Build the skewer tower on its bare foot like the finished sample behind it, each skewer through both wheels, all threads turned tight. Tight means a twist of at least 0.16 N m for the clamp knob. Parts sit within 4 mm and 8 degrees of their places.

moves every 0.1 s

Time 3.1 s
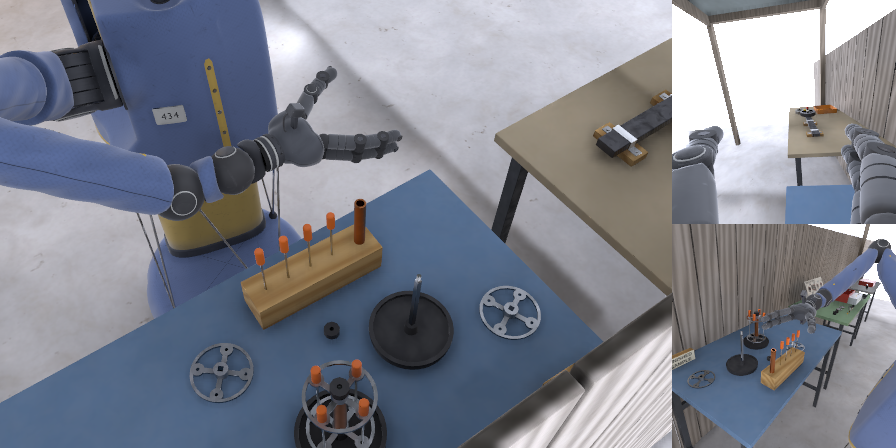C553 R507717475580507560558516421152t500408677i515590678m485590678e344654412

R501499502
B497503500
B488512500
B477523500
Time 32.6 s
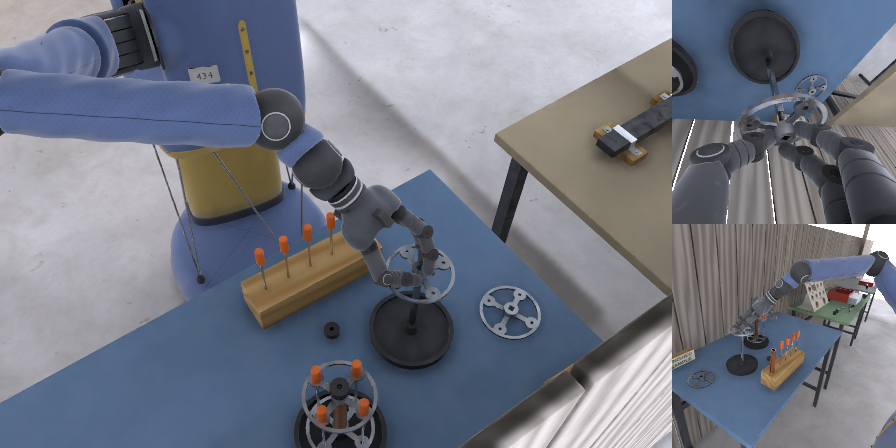C553 R532745409563574476558475578012t500478676i515521678m485504676e368668434

R500499501500495499500
R500500501500494500500
R501499501500494500500
R501499501500495500500
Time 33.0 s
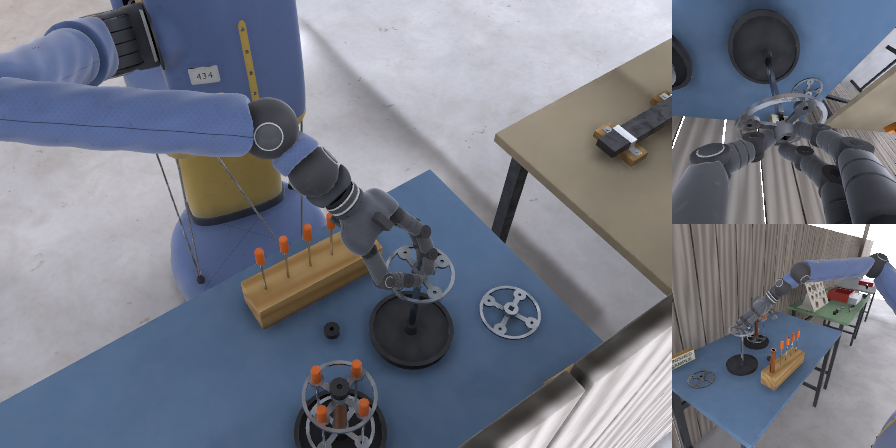C553 R532745409566573482551475582012t500478676i515521678m485504676e366670432

R500499501500495500500
R500499501500495500500
R501500501500496500500
R501502501e499503498
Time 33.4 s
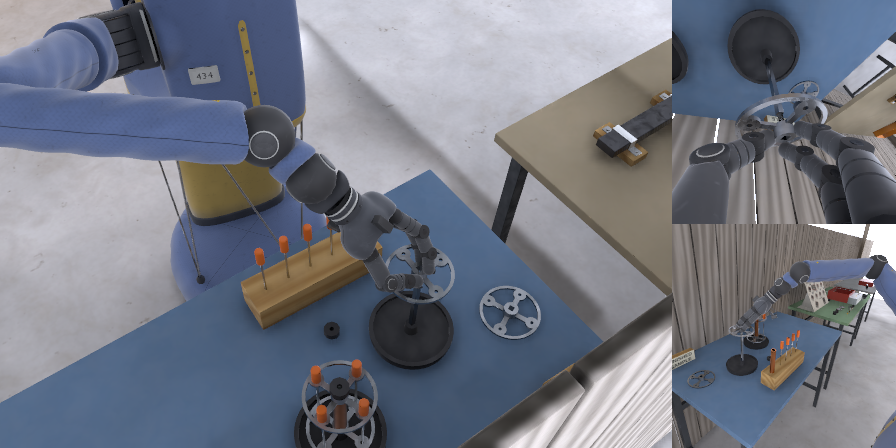C553 R532745409567573486545475586012t500478676i515521678m485504676e365672432

R501504502e500502499
R501504502
R501504502
R500504501
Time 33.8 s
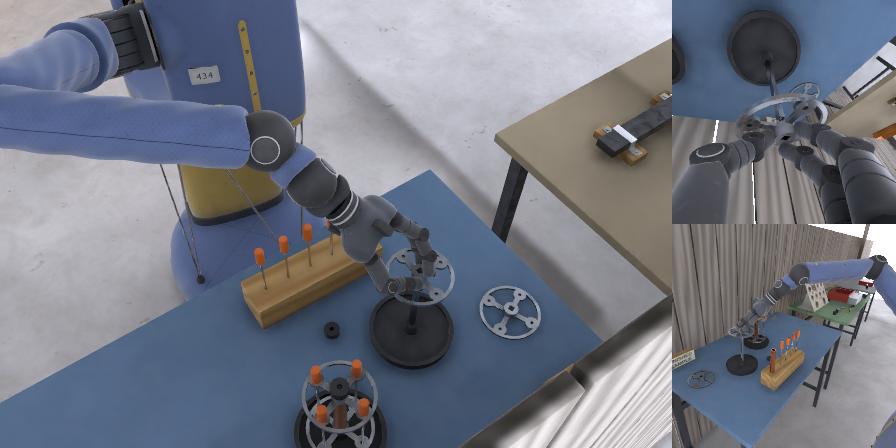C553 R532748409567573487545475586012t500478676i515521678m485504676e365672431

R500504501
R500504501
R501504502
R501504502
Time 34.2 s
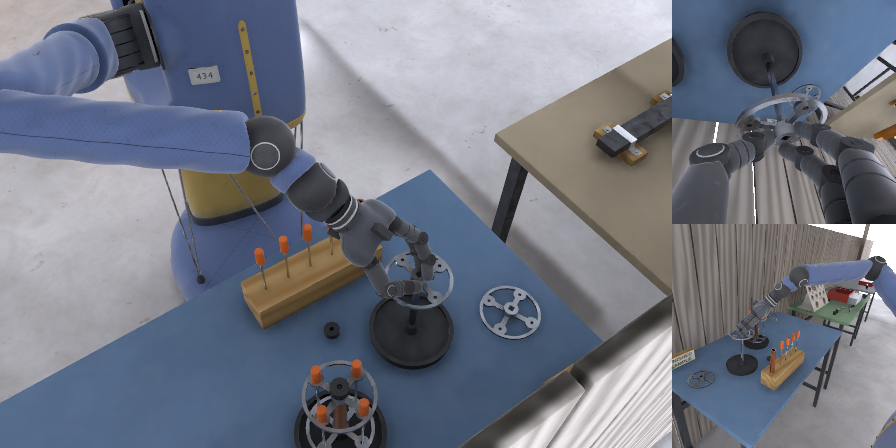C553 R532750409567573487545475586012t500478676i515521678m485504676e365674431

R501504502
R500504502
R500502502
hold
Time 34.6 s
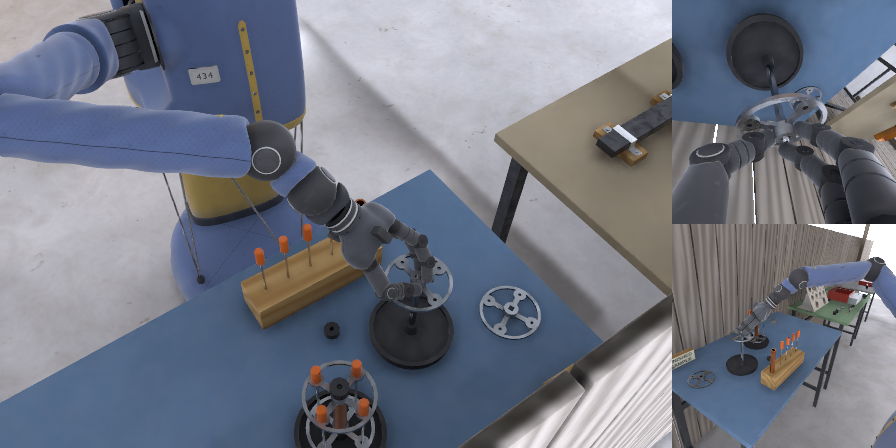C553 R532752409567573487545475586012t500478676i515521678m485504676e365675430

R501499501
hold
hold
R500510502
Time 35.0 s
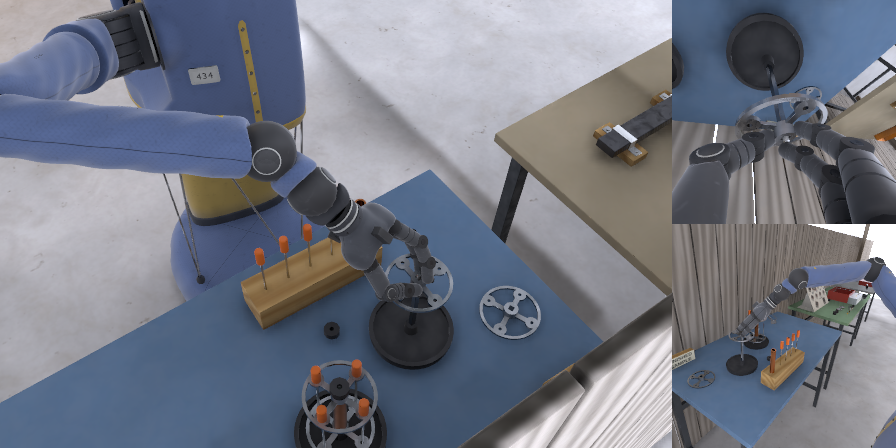C553 R532753409567573487545475586012t500478676i515521678m485504676e365675430

R500522502e501512493
R501532501e502516491
R501535501e503519491
R500538502e502523490
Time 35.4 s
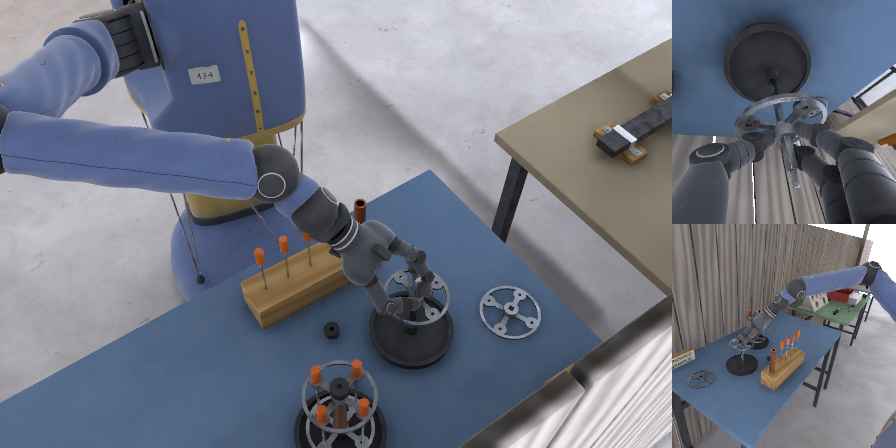C553 R532764409567573487545475586013t500478676i515521678m485506677e366680427

R500536502e502522490
R500536502e503522490
R500535502e503523490
R500531502e502522491
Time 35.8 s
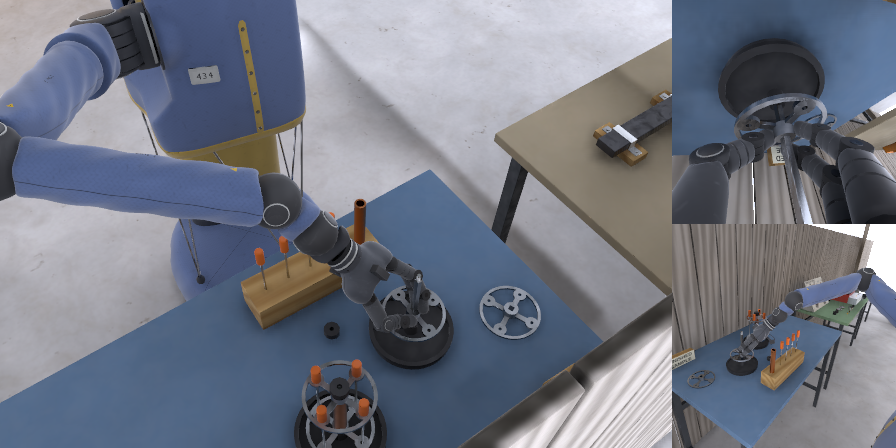C553 R532780409567573487545475586013t500478676i515521678m485506677e368689424

R500526501e502518493
R500518501e501513495
R500511501m500496498e501509497
R500504501
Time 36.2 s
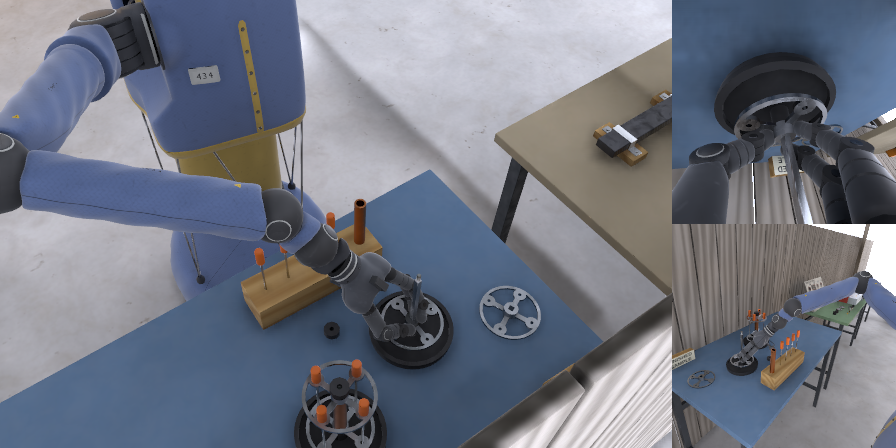C553 R532789409567573487545475586013t500478676i515521678m485506677e369693422

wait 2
Rt500503499i500496499m500498499
Rt500499500i500499500m500499500
Rt500498500i500502500m500502500
Rt500497500i500503500m500503500
Rt500496500i500504500m500504500
Rt500496500i500505500m500510500
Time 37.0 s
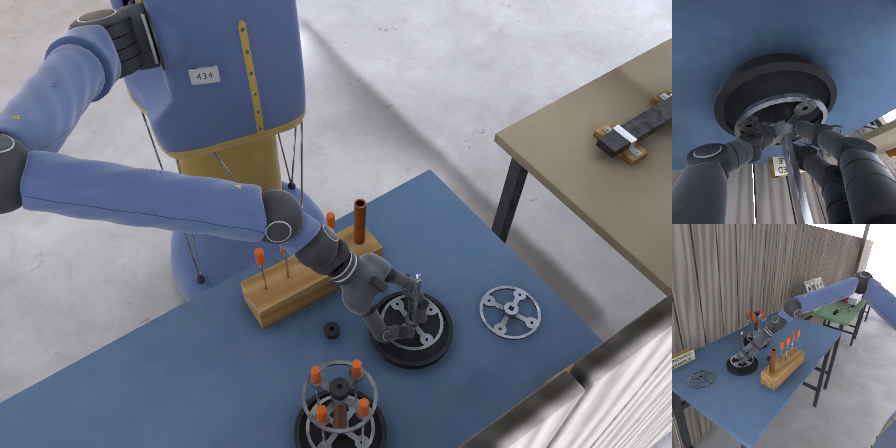C553 R532789409567573487545475586018t500475676i515523678m485509677e369694422

Rt500498500i500502500m500516500
R501499502t500501501i500499500m500514501
R497494504t500495500i500505500m500515501
R490485507m500510501
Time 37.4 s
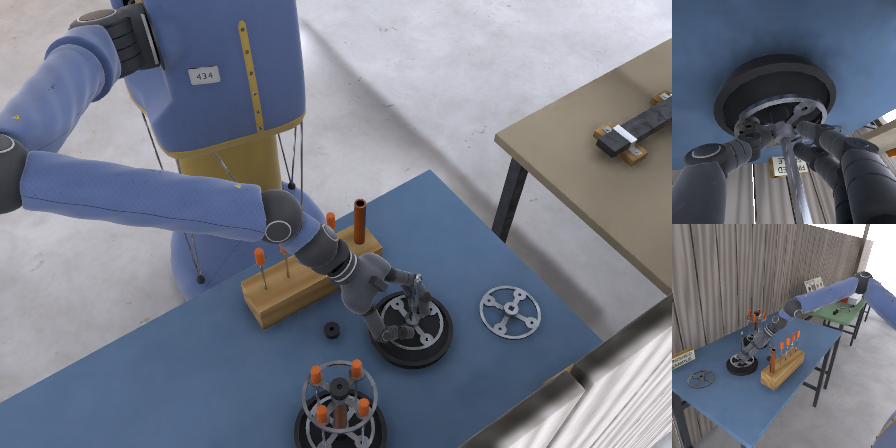C553 R531789409567573487545475586031t500472677i515526678m485525678e368693422

R484475510t500495500
R481470513e478484507
R484466514500499500500e480481509
R489464516500498501500e485480510
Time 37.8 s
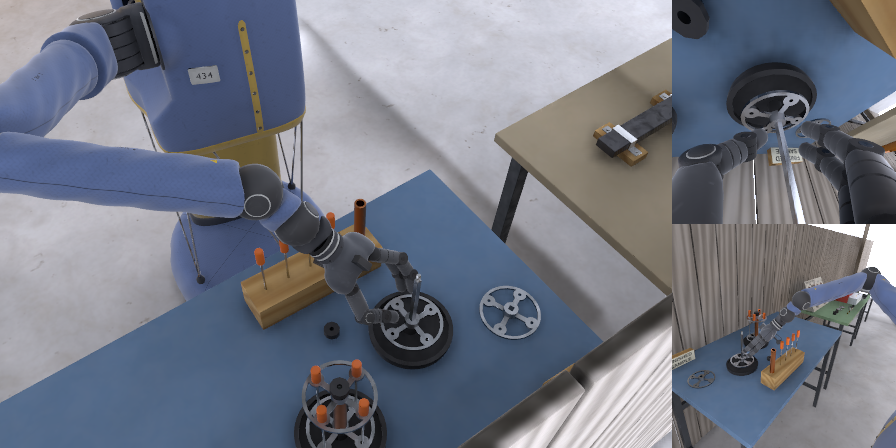C553 R524777414567573487545475586041t500467677i515531678m485531678e360686425

R496460519500496502500t500501500i500499500m500499500e493479510
R504455522500494502500t500504499i500497499m500497499e499476511
R505454525500493503500t500503500i500496500m500497500e502475512
R502458529500493503500i500498500m500499500e499477513
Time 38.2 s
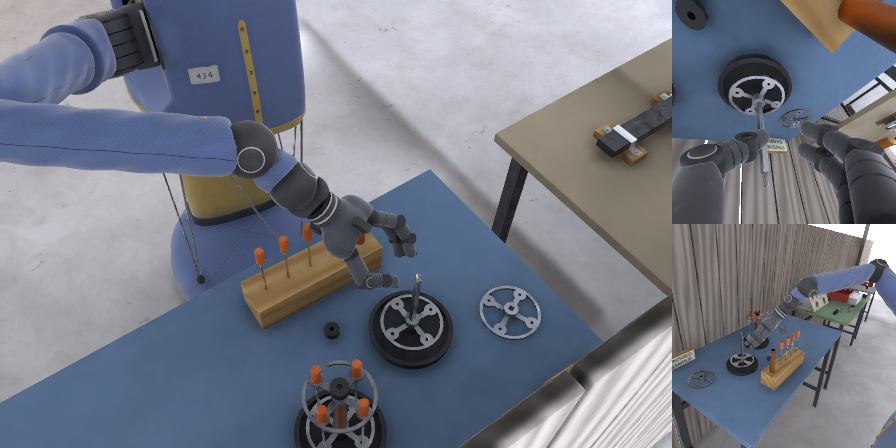C553 R523761421566574491540476589038t500469676i515530678m485530678e358675430

R494465532501492502500t500504499i500497499m500497499e492481512
R485473536501492502500t500501500i500499500m500499500
R477479539500492502500t500503499i500497499m500497499
R472485541500492502500t500499501i500500501m500501501e475492509
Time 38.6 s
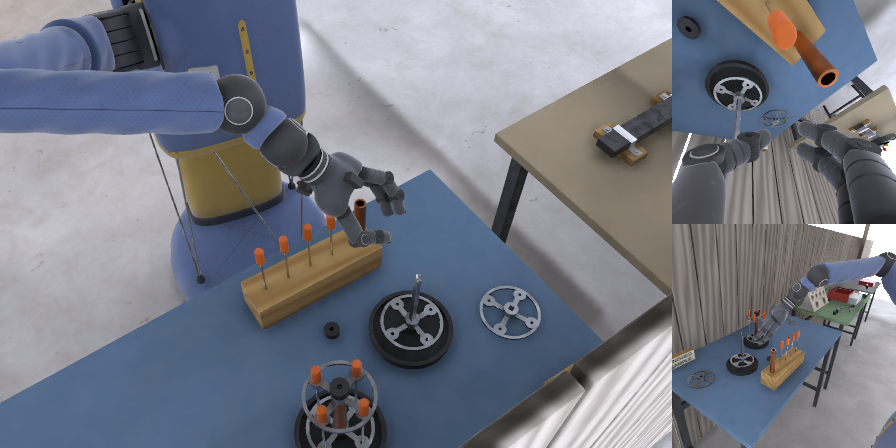C553 R518747438564577499529477593033t500472676i515527678m485527677e353668436

R473492539501493502500t500503500i500498500m500498500e476495508
R478498533501494502500t500499501i500500501m500500501e481499505
R487506523t500502500i500498500m500498500
R497513512501498501500t500499500i500501500m500500501
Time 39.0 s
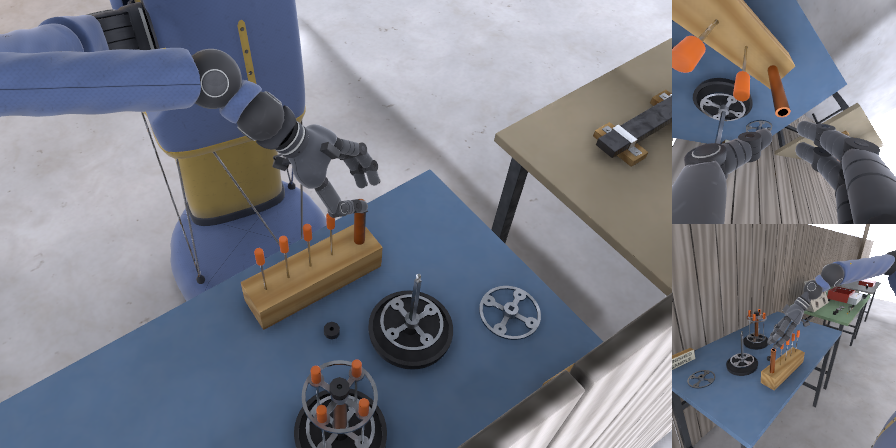C553 R508746451563578504523477595031t500473676i515526678m485527678e345666439

R502513505t500499500
R502507502i500501500
hold
Rm500500499
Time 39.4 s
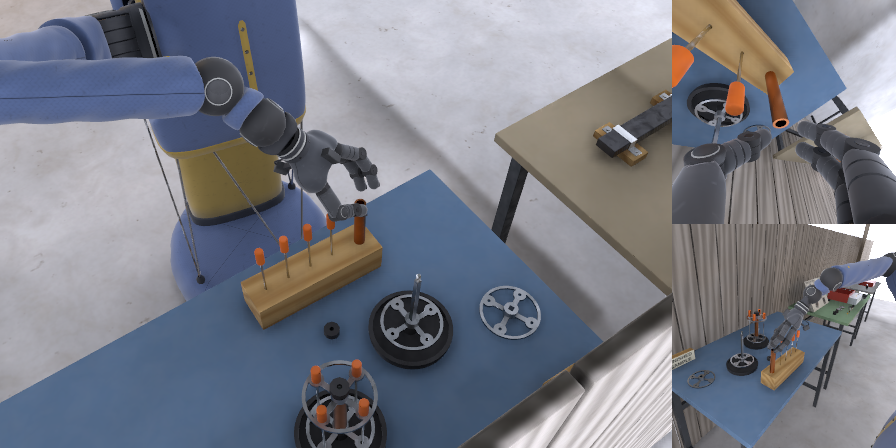C553 R509750452562578505522476595032t500472676i515527678m485527679e346668437

hold
R501503501
R501510501
R500514501499500501500
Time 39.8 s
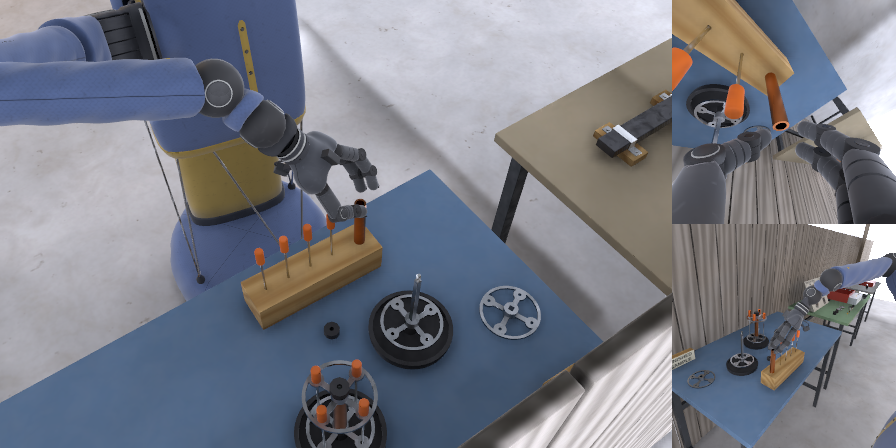C553 R508752452562578505522476595032t500472676i515527678m485527678e346669436

R500514500
R500510501e500504497
hold
R500500502
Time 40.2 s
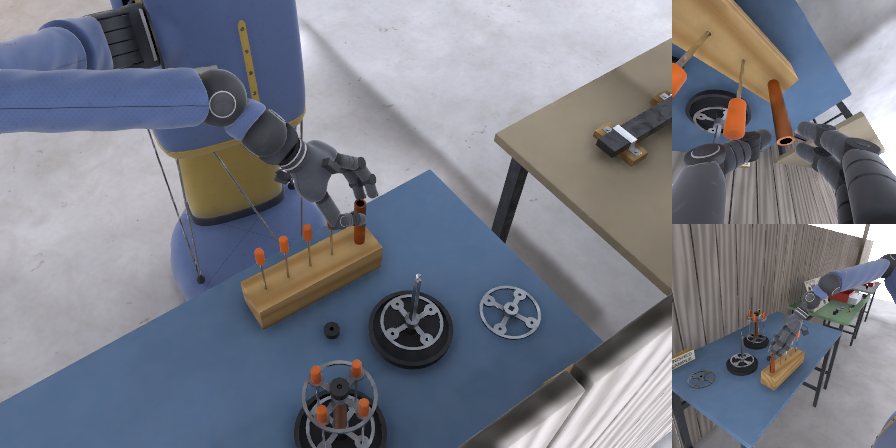C553 R508756452562579505522477595032t500472676i515527678m485527678e347670435

hold
Rt500504500i500495500m500496500
hold
Rt500504500i500495500m500496500
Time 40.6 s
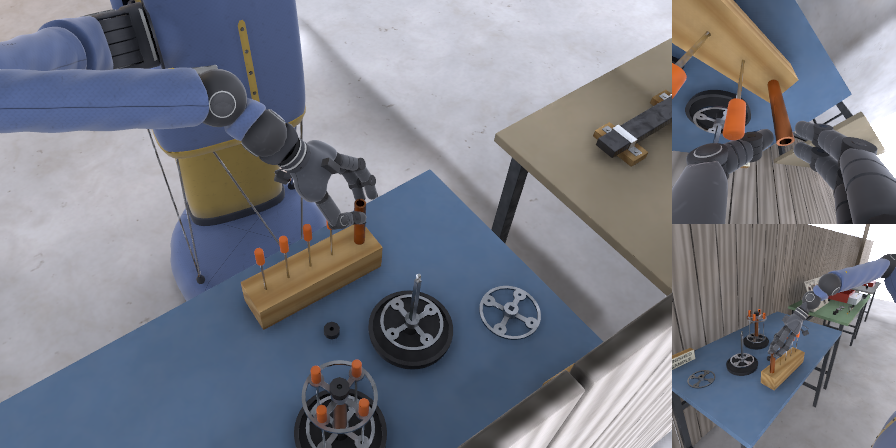C553 R508756452562579505522477595025t500475676i515523678m485524678e347670435

Rt500504500i500495500m500496500
Rt500504500i500495500m500496500
Rt500504500i500495500m500496500
Rt500501500i500499500m500496500
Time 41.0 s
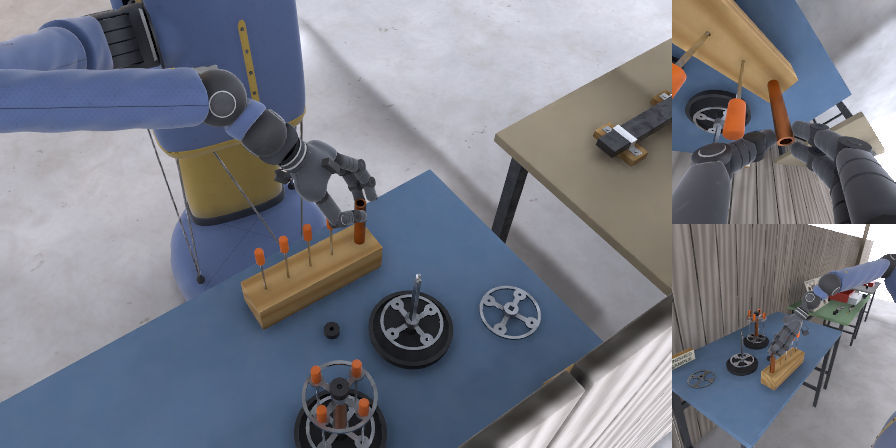C553 R508756452562579505522477595018t500479677i515519678m485520678e347670435

Rt500499500m500496500
Rm500496501
Rm500496501
Rm500495500
Rm500494500
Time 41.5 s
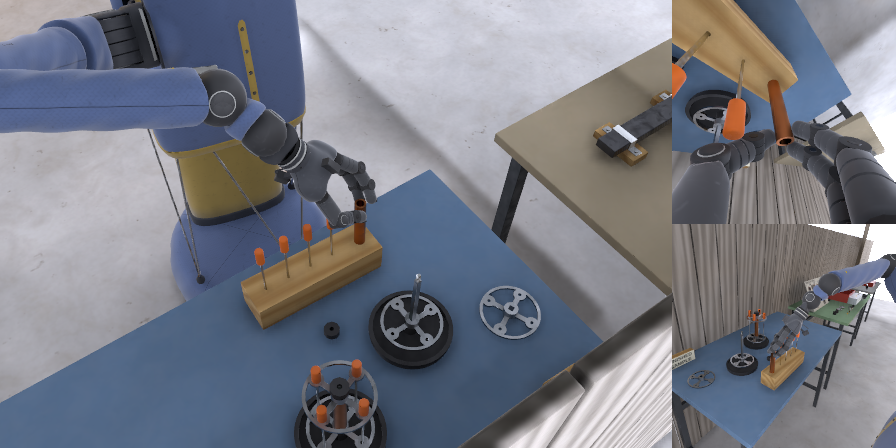C553 R508756452562579505522477595017t500477677i515519678m485514679e347670435

Rm500494500
Rm500494500
Rt500503499i500498499m500499499
Rt500505498i500496499m500499498
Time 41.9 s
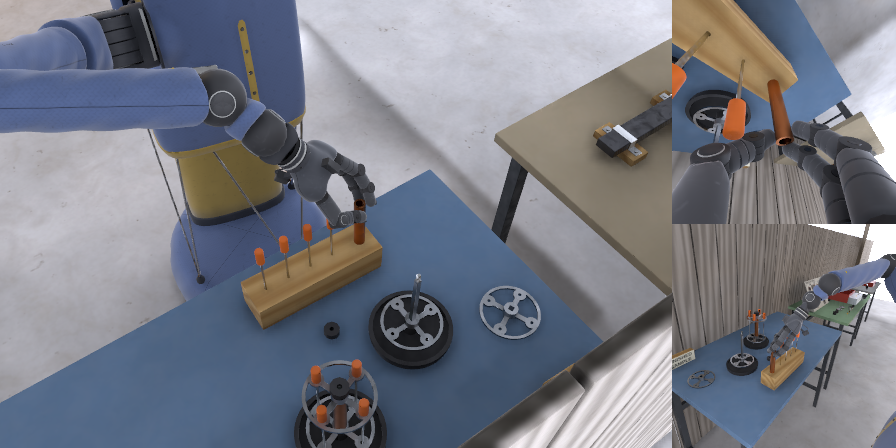C553 R508756452562579505522477595014t500478677i515519678m485509679e347670435

R501493501t500504499i500497499
R501481501i500496499m500499499
R500473502
R500471502t500503499e494489508
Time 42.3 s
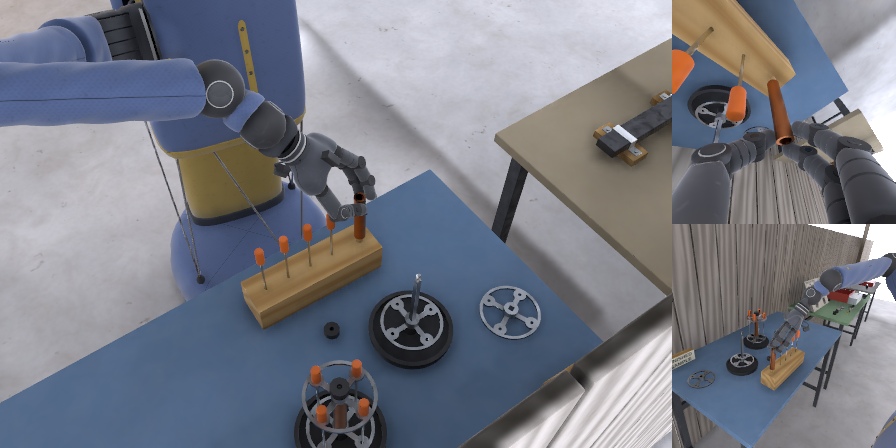C553 R508750452562579505522477595012t500479676i515518678m485509677e346668437

R501478501t500504499i500495499m500498500e496492506
R501489501e497497502
Rt500505498i500494498m500497499e498502500
Rt500506498
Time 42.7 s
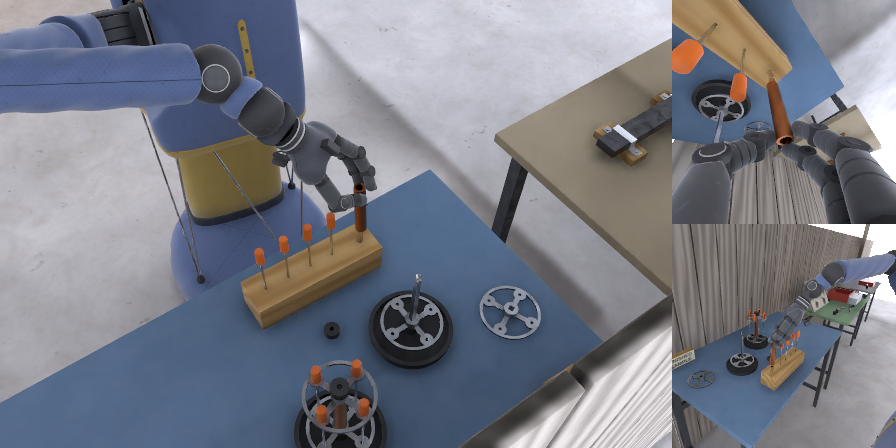C553 R508745452562579505522477595011t500480676i515518678m485508677e345665439

Ri500493498m500497499
R503495497500501500500t500506498i500493497
R508489489500505500500i500492497
R514483479501509500500t500506498
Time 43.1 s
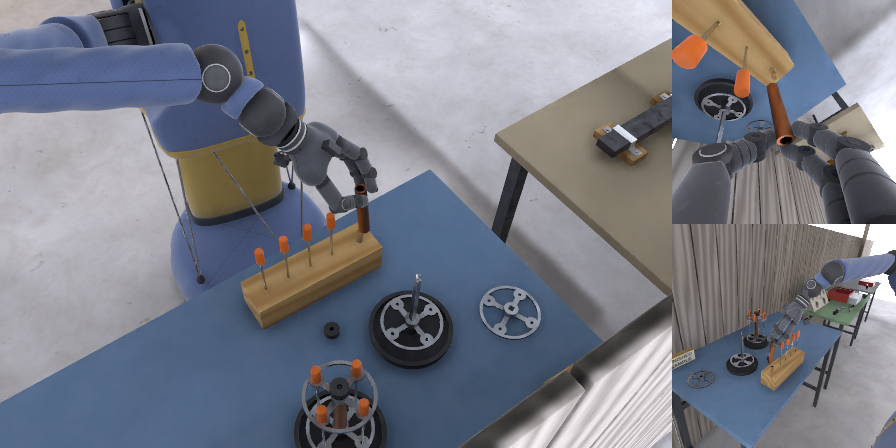C553 R509743450562579503525477594009t500480676i515518678m485506677e346664439

R519477471501513501500e516487505
R521474466500515501500e521483508
R522471465500516501500e524483508
R522471464500516501500e526485508
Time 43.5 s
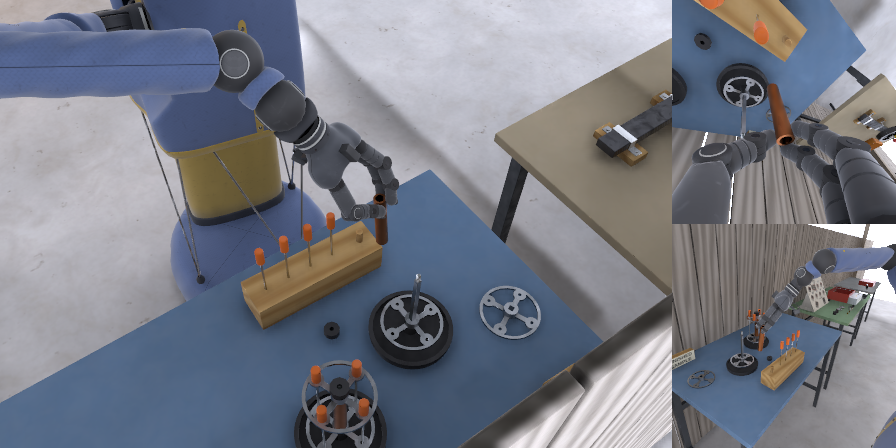C553 R517733435560580492544476587009t500480676i515518678m485506677e355658442

R523470463500516501500e529485508
R523471463500517501500e531485509
R523471463500517501500e534485510
R521475466500516500500e533488509
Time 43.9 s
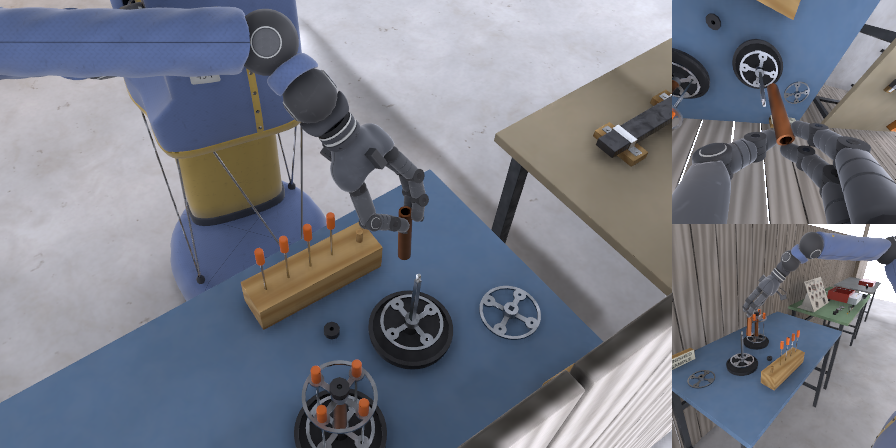C553 R527721418555581480563475574009t500480676i515518678m485506677e369651446

R519481471500513500500e530492507
R513492480499509500500
R506505490499505500500
R502510498499502500500
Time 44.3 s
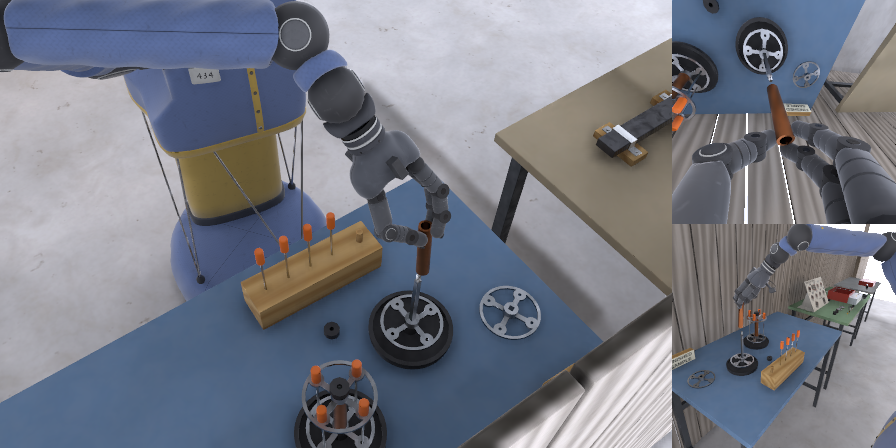C553 R532717409552581473572475565009t500480676i515518678m485506677e378649448

R500506501
R501501502
R501499502
hold
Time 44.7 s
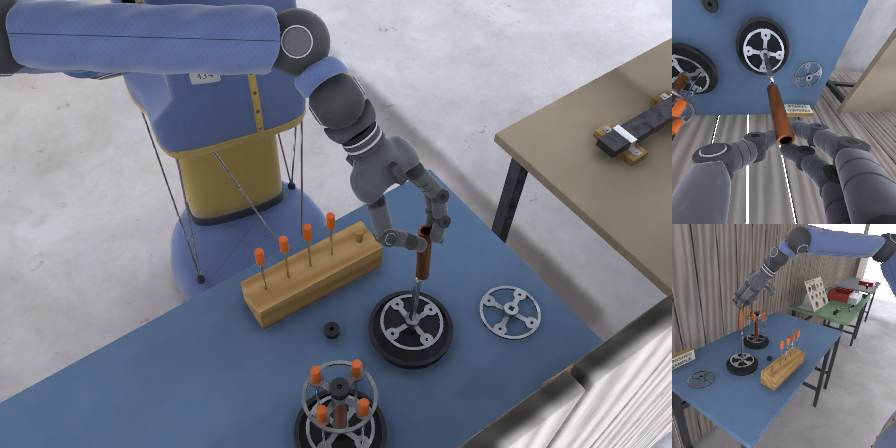C553 R532719408552581472573476564009t500480676i515518678m485506677e378650447

hold
R501501502501500502500
R501503502503500503500
R502503502503500503500
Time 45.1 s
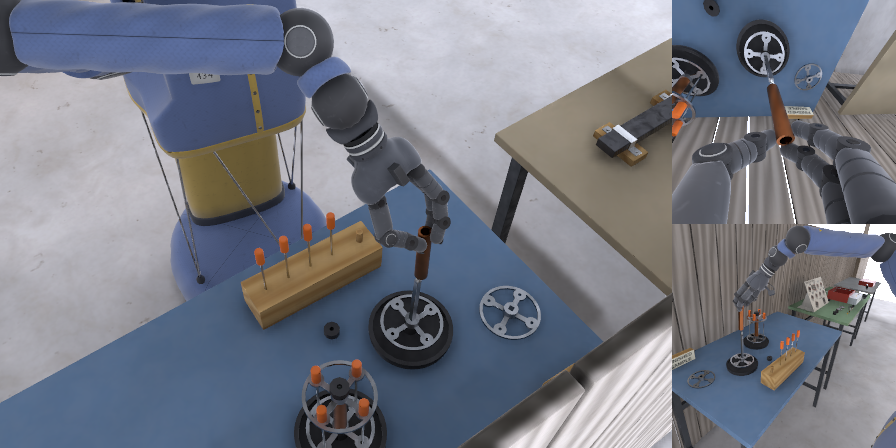C553 R532720408551582473573476564009t500480676i515518678m485506677e379650447

R501503502502500502500
R501503502
R501504502
R501504502
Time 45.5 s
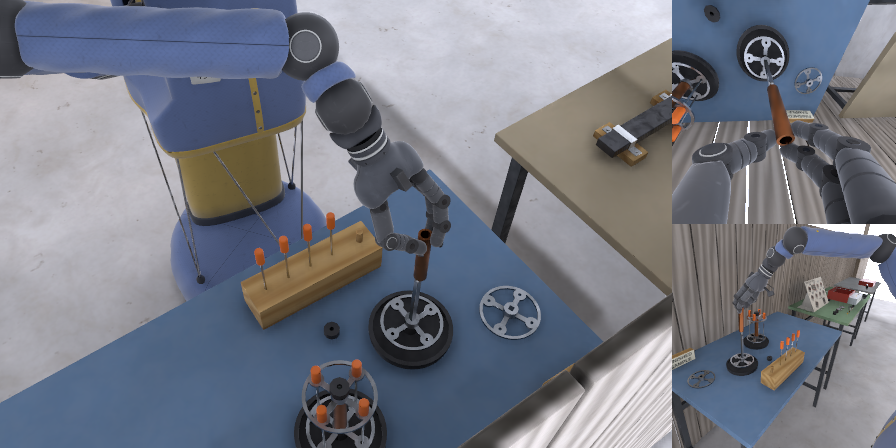C553 R532723408549584475574476563009t500480676i515518678m485506677e381650447

R500504502
R500504501
R501504501
R501504501
